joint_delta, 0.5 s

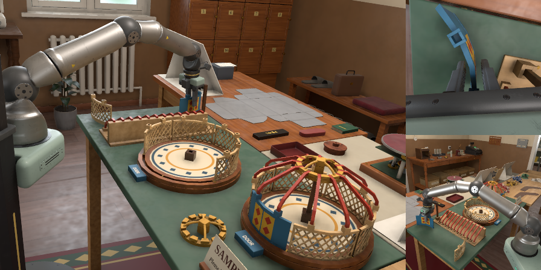R joints 40 62 15 52 -15 61 7, 643 -401 45, 10 -7 -99, -56 -83 0, 25. Torso joints 486. Base. Camera -963 -712 596, 91 14 -39, 19 -98 10

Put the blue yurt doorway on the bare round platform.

R501500501500499500495475 B500500500
